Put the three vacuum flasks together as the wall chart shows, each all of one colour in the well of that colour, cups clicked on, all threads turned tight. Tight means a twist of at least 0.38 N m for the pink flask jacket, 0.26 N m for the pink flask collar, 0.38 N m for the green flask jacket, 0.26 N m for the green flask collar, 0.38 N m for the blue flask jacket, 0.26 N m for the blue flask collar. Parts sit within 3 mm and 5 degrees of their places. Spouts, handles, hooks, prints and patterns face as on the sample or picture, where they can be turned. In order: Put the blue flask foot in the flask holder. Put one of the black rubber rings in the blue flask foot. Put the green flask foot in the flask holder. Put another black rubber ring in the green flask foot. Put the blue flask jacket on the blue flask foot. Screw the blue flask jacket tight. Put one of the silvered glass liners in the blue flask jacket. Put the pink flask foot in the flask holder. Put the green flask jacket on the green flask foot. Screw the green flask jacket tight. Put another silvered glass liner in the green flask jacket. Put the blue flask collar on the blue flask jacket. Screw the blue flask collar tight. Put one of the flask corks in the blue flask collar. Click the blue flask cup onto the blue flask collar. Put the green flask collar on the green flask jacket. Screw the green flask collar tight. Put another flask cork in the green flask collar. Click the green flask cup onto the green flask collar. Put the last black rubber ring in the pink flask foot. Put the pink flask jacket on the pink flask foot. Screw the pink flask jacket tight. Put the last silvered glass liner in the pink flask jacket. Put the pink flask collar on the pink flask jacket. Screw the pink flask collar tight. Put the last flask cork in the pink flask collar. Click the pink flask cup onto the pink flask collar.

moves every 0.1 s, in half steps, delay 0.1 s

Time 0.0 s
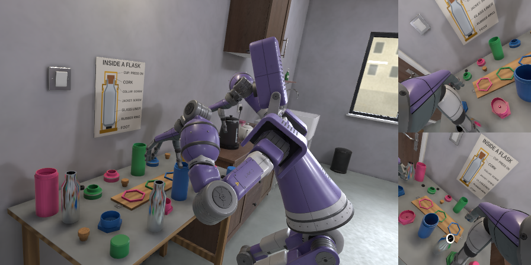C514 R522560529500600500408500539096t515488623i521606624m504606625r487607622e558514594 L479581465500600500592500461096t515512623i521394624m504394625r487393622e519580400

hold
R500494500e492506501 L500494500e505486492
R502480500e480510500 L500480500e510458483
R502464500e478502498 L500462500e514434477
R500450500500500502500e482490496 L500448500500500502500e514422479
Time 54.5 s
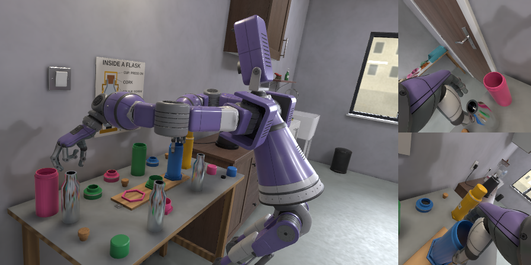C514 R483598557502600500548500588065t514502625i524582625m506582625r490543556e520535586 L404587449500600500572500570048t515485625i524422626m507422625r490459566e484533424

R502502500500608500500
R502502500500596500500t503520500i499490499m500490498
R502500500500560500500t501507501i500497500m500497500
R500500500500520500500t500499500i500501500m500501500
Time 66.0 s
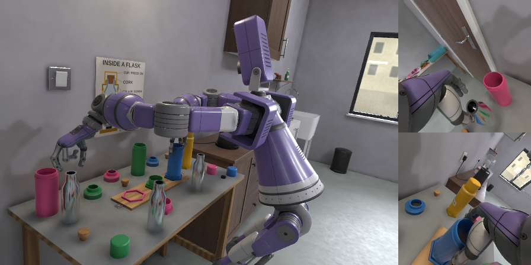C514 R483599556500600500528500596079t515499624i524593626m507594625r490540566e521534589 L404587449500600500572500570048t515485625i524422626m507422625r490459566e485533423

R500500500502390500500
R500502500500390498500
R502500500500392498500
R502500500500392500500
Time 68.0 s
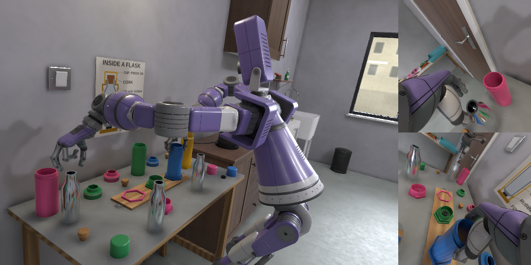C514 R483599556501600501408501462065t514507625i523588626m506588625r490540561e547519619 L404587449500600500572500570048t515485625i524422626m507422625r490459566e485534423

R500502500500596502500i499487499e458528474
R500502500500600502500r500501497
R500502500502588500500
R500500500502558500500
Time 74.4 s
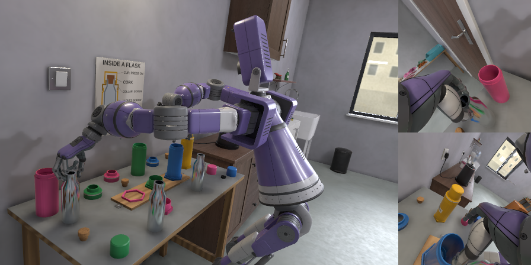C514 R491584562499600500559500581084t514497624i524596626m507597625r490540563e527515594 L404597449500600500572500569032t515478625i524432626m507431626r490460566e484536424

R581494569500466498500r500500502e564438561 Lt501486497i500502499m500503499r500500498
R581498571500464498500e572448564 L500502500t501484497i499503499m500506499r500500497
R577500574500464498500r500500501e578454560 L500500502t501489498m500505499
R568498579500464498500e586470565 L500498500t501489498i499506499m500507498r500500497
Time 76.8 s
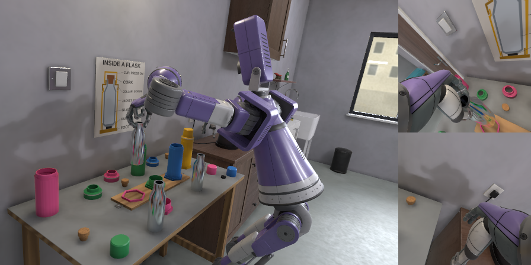C514 R527597644500600501439499579085t514497624i524596626m507597625r490540566e617533632 L449558509500600500595500531028t515475624i524432625m506431625r490457556e474517444

L555462574500514498500e496436562
L555464574500514498500e497446568
L556464576500514500500
L556464576502514500500
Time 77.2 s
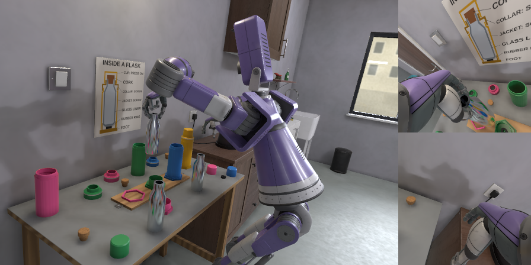C514 R527596644500600501439499579085t514497624i524596626m507597625r490540566e617533632 L461550525500600500598500521028t515475624i524432625m506431625r490457556e473505459

L556466576502514498500
L556468576500514498500e510464579
L558472578500514500500e514464580
R500500500 L557486574500514500500e514474576
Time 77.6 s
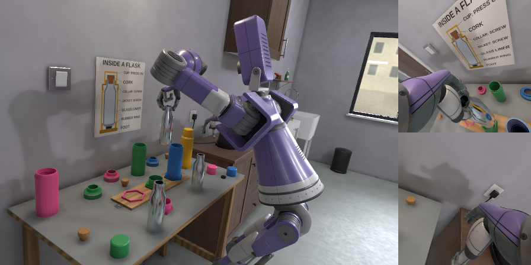C514 R527597644500600501439499579085t514497624i524596626m507597625r490540566e616533632 L473543542500600500599500510028t515475624i524432625m506431625r490457556e475497476

L551502568500514500500e513486570
L535520548502514500500
L517530526502512500500
L507522509
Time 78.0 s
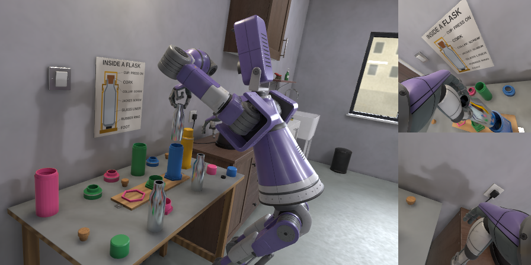C514 R527597644500600501439499579085t514497624i524596626m507597625r490540566e616533632 L483545555500600500600500500028t515475624i524432625m506431625r490457556e476497487

L502508500500502498500
L500500500
hold
hold
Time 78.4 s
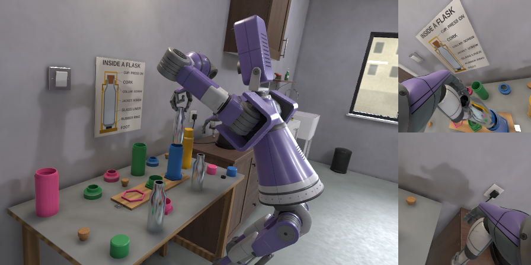C514 R527596644500600501439499579085t514497624i524596626m507597625r490540566e616533632 L484547555500600500600500498028t515475624i524432625m506431625r490457556e476497487

L498504502502500500500
L498512502
L498522502
L500532500
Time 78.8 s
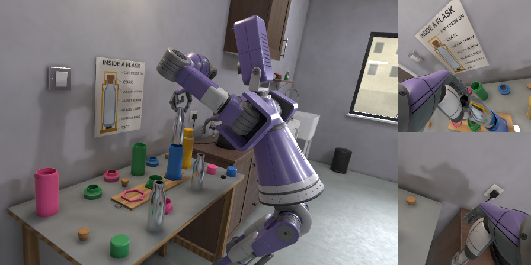C514 R527597644500600501439499579085t514497624i524596626m507597625r490540566e616533632 L483549556500600501600500498028t515475624i524432625m506431625r490457556e475499487

L500550500
L500566500
L500582500e487534513
L500592500e486540517
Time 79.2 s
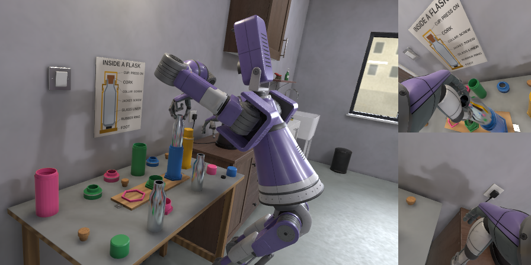C514 R527597644500600501439499579085t514497624i524596626m507597625r490540566e616533632 L483562556500600501600500498028t515475624i524432625m506431625r490457556e472505490

L500588500e488542519
L500584500e488542517
L500570500
L500550500
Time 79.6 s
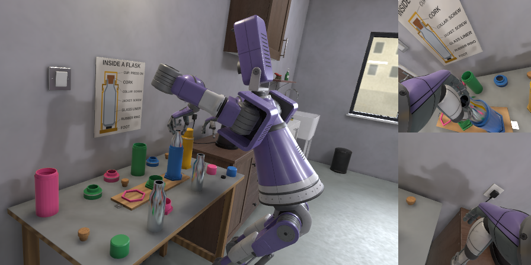C514 R527596644500600501439499579085t514497624i524596626m507597625r490540566e616533632 L483581556500600501600500498028t515475624i524432625m506431625r490457556e470514493

L500536500
L500522500
L500512500
hold
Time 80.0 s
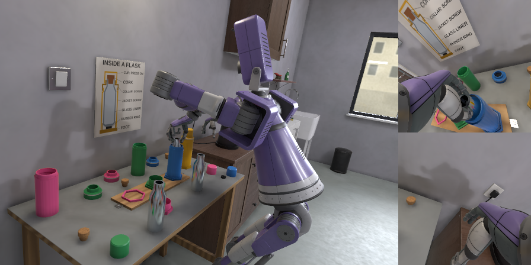C514 R527597644500600501439499579085t514497624i524596626m507597625r490540566e616533632 L483588556500600501600500498028t515475624i524432625m506431625r490457556e469518494

L500502500
hold
Lt500484496r500499500
hold
L500504500t500488497i499506499m500506498
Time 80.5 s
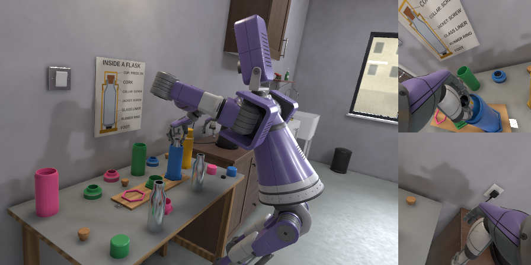C514 R527597644500600501439499579085t514497624i524596626m507597625r490540566e616533632 L483588556500600501600500498028t515475624i524432625m506431625r490457556e469518495

L500502500t500496499i500502499m500502499r500501500
Lt501501500i500499500m500499500r500501500
Lt501501500i500498500m500499500
L500498500t501502500i500498500m500498500
L500484500498492502500t500502500i500497500m500498500
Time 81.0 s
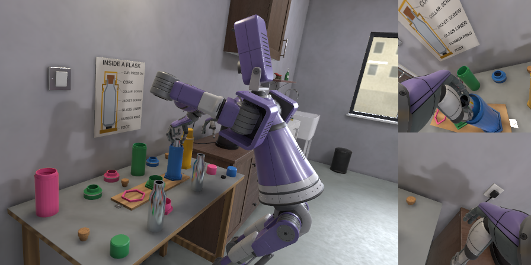C514 R527597644500600501439499579085t514497624i524596626m507597625r490540566e616533632 L483588556500600501600500498033t515477624i524430625m506429625r490457556e469518495

L498468496496484502500t500506500i500495500m500494500r500501502
L498464476492480499500t500507500i500493500m500493500r500501505e508468497
L499476452492480499500t500503500i500498500m500498500r500502506e508456481
L497502429492478499500t500505500i500494500m500495500r500502506e501470468
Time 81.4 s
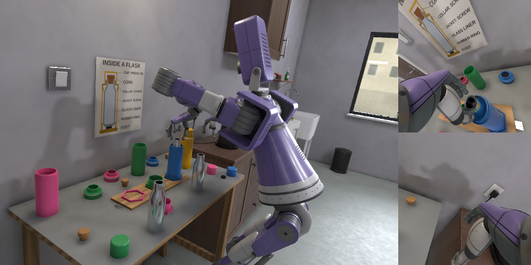C514 R527597644500600501439499579085t514497624i524596626m507597625r490540566e616533632 L483582551500600497599500512045t515483624i524424625m506423625r490459560e471512494

L494530417492478499500t500510500i500490500m500491500r500501505e492502463
L493546415492480497500t500515500i500485500m500485500r500500504e486524458
L494550417492480497500t500513500i500488500m500487500e484528456
L494552417492480497500e488528459
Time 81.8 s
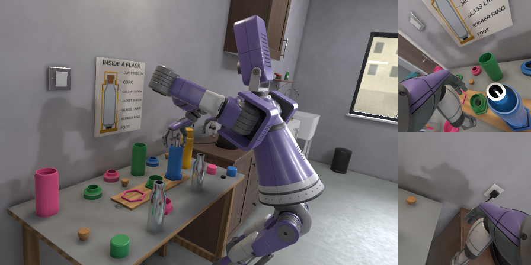C514 R527597644500600501439499579085t514497624i524596626m507597625r490540566e616533632 L482590532502600492596500527071t515496624i524410625m506410625r490460566e468514485

L494554417492478497500e488532457
L494552419492480497500
L496554417492480497500
L494552417494480497500
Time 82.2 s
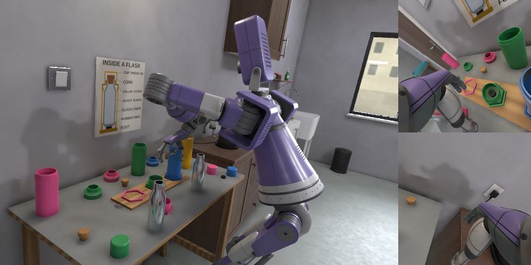C514 R527597644500600501439499579085t514497624i524596626m507597625r490540566e616533632 L481601514506599487591500542077t515500624i524408625m506407625r490460566e466522474

L494554417494478497500
L494554419492478497500e502530446
L494554417492480497500e506526444
L494550421494480497500e511538431
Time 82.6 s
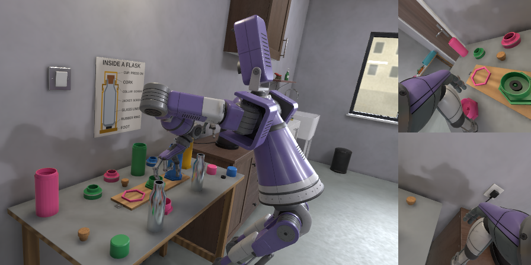C514 R527597644500600501439499579085t514497624i524596626m507597625r490540566e616533632 L479613496511598484583500556077t515500624i524408625m506407625r490460566e466529461

L496548425494478495500e518550427
L496538441494478495500e518546442
L496526459494482495500e514532459
L498514480496490498500e508518481
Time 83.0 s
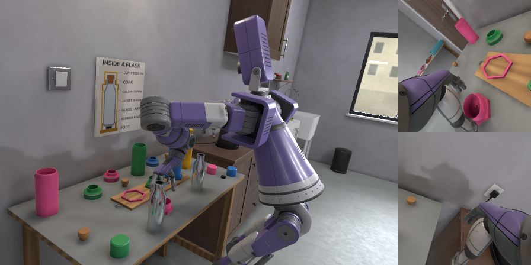C514 R527597644500600501439499579085t514497624i524596626m507597625r490540566e616533632 L479621483517597482574500568077t515500624i524408625m506407625r490460566e470538448

L499504492498496500500
hold
L500500500
L500502502t500499500m500501500
L502514502
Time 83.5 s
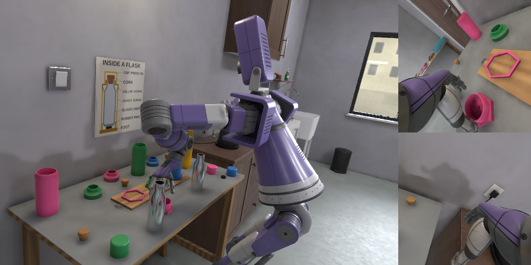C514 R527597644500600501439499579085t514497624i524596626m507597625r490540566e616533632 L479622482517597481572500569077t515500624i524408625m506407625r490460566e470539447

L504528500t500497500i500503500m500503500
L504538500t500496500
L502540500t500490500i500505500m500505500r500500498
L500532500500498500500t500496500i500504500r500500501
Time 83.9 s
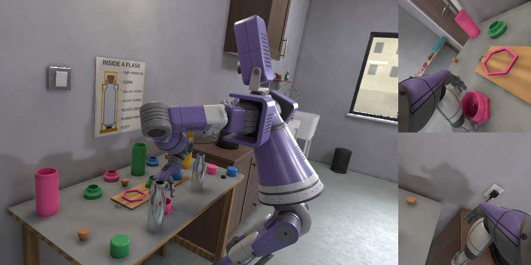C514 R527597644500600501439499579085t514497624i524596626m507597625r490540566e616533632 L479628482517597481573500569071t515496624i524410625m506410625r490460566e469543450

L500522500t500495500i500506500m500505500r500500501
Lt500496500i500506500m500505500r500500501
Li500505500m500505500
L500500500t500499500i500501500m500500501
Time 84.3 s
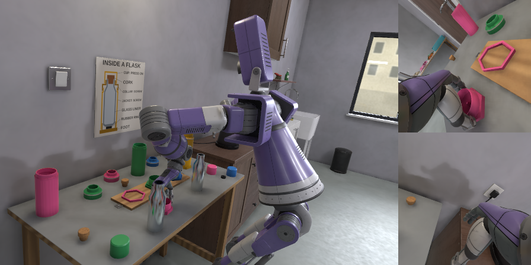C514 R527596644500600501439499579085t514497624i524596626m507597625r490540566e616533632 L479632482518597481572500570061t515491624i524416625m506415625r490460566e469545451

Lt500492500i499504500m500502500r500500499
Lt501483499i499507500m500506499r500500497
Lt501478497i499510499m500510498
Li499511499r500500497
Lt501479497i499512499m500511498r500500497
L500498500
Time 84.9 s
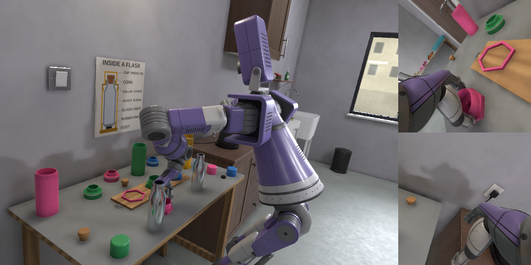C514 R527597644500600501439499579085t514497624i524596626m507597625r490540566e616533632 L479632482518597482572500570058t515489624i524416625m506416625r490460563e469545451

L500494500r500500497
L498480502500492500500r500499497
L489468505500482500500
L464462514500478500500r500499497
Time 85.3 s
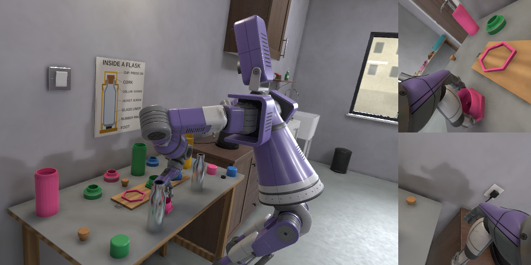C514 R527597644500600501439499579085t514497624i524596626m507597625r490540566e616533632 L479629482518597482569500572058t515489624i524416625m506416625r490459559e470543449

L437464526500478500500
L418476534500480498500
L408490539500480500500r500499499
L408498539500478500500
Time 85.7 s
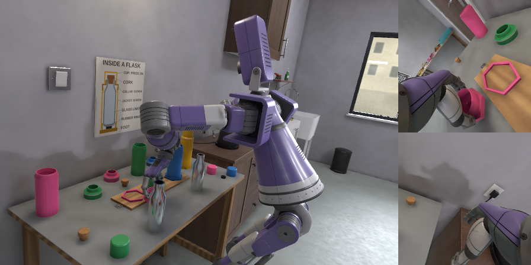C514 R527596644500600501439499579085t514497624i524596626m507597625r490540566e616533632 L465623488522597486556500583058t515489624i524416625m506416625r490458556e468540453

L418502536500480500500e487500549
L433500529500480502500e489500545
L454500519500480502500e495502530
L477500508
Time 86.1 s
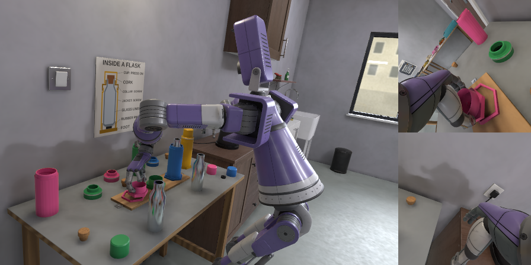C514 R527597644500600501439499579085t514497624i524596626m507597625r490540566e616533632 L449623496524597489542500591058t515489624i524416625m506416625r490457556e466541462

hold
L500500500500500502500
hold
L500502500
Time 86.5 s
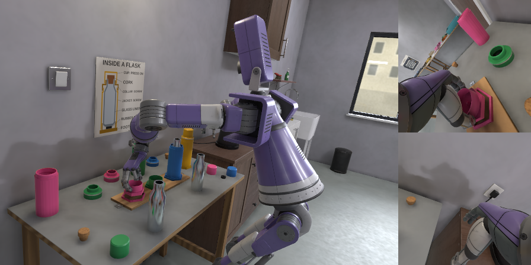C514 R527597644500600501439499579085t514497624i524596626m507597625r490540566e616533632 L447623496523597490539500592058t515489624i524416625m506416625r490457556e466541463

L500508500
L500512500500498502500
L500516500
L500516500
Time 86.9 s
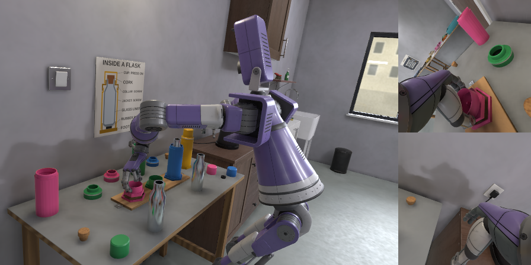C514 R527597644500600501439499579085t514497624i524596626m507597625r490540566e616533632 L447625496523597490538501592058t515489624i524416625m506416625r490457556e466542463

L500516500
L500516500
L500514500
L500510500
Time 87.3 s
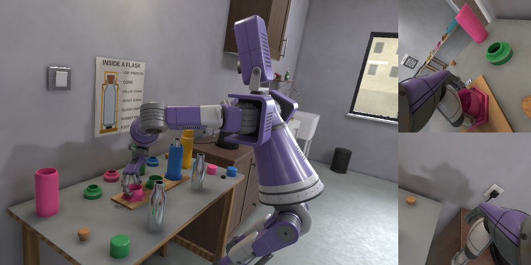C514 R527597644500600501439499579085t514497624i524596626m507597625r490540566e616533632 L447629496523597490538501592058t515489624i524416625m506416625r490457556e466544464

hold
L500504500
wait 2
Lt501489500i500506500m500505500
Lt501500500i500500501m500501500
L500502498t500501500i500499500m500499500
L500500498500502500500t500501500i500498500m500498500
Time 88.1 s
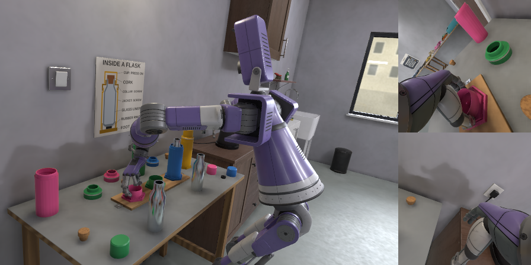C514 R527597644500600501439499579085t514497624i524596626m507597625r490540566e616533632 L446629496522597490538501592060t514491624i524416626m506415625r490457556e466544464

L502484500502512502500t500501500i500498500m500498500
L502464502503522506500t500502500i500497500m500497500
L501438506503526506500t500508500i500493500m500492500r500501504e503458472
L499420514503528506500t501503500i500498500m500497500r500501505e502450478
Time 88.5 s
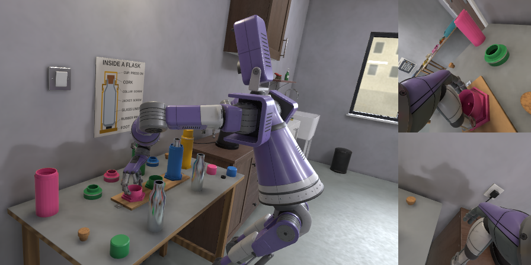C514 R527596644500600501439499579085t514497624i524596626m507597625r490540566e616533632 L447624497518598489548500587065t514493624i524413626m506412625r490457556e466539460

L495418534503528506500t501507500i500494500m500494500r500501506e501454494
L492422556504528504500t501506500i500494500m500495500r500501505e499460514
L490434573504526504500r500501505e494470536
L487450585506526505500e493476548
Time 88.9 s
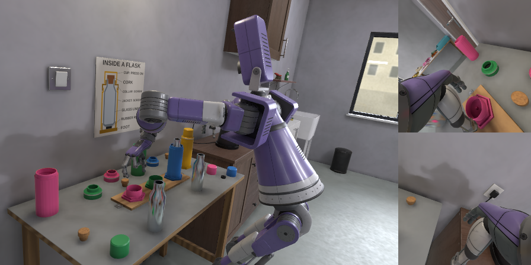C514 R527596644500600501439499579085t514497624i524596626m507597625r490540566e616533632 L445607505512599489566500576081t515501624i524405626m506405625r490459563e466530463

L487462591506528505500e494482556
L484466597506528505500e498480562
L486478595506526505500e499488564
L484482599508528505500e501492564
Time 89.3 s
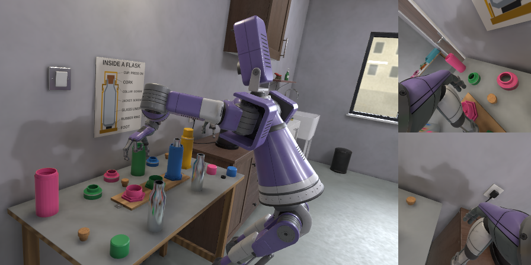C514 R527596644500600501439499579085t514497624i524596626m507597625r490540566e616533632 L442599525507599491579500561084t515503624i524404626m506403625r490460566e465527476

L486484599508528505500e504496563
L484480597508528505500e506496559
L484482593508528503500e508496555
L487486585508526503500
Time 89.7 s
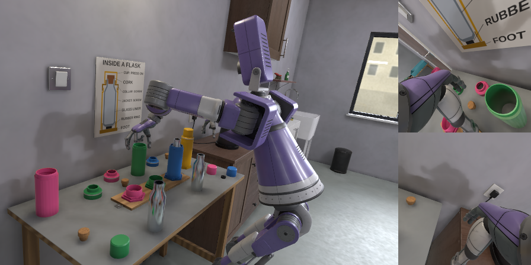C514 R527597644500600501439499579085t514497624i524596626m507597625r490540566e616533632 L438595547502600495590500543084t515503624i524404626m506403625r490460566e467526489

L489488569508526503500
L493492550508526503500
L496494524506516503500
hold
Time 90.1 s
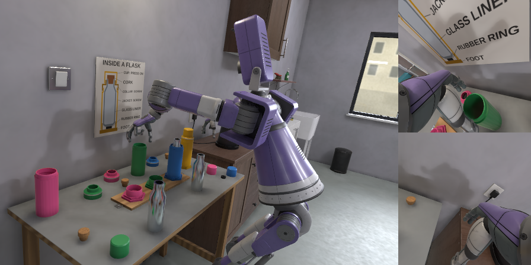C514 R527597644500600501439499579085t514497624i524596626m507597625r490540566e616533633 L436592560500600499597500525084t515503624i524404626m506403625r490460566e468526494

hold
L500500500500500500500
hold
L500510500
L500528498
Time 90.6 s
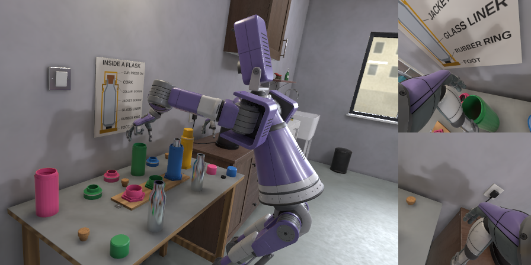C514 R527596644500600501439499579085t514497624i524596626m507597625r490540566e616533632 L436592561500600500597500524084t515503624i524404626m506403625r490460566e468526494

L500544498500502498500t500499500m500501500
L502550498t500492501i499503500m500504500
L502544498t500497500i500501500m500502500e499518506
L500534500t500495500i500504500m500505500
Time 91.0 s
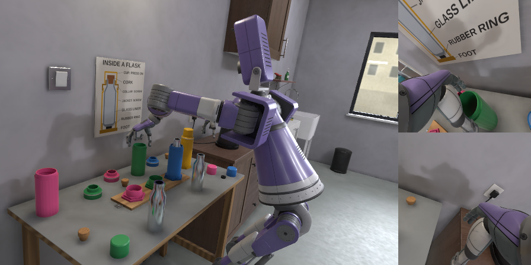C514 R527597644500600501439499579085t514497624i524596626m507597625r490540566e616533632 L437602560501600500597499524079t515499625i524405626m506406625r490460566e467531494

L500520500i500504500m500505500
Lt500496500m500505500
Lt500496500i500504500m500505500
Lt500496500i500504500m500505500
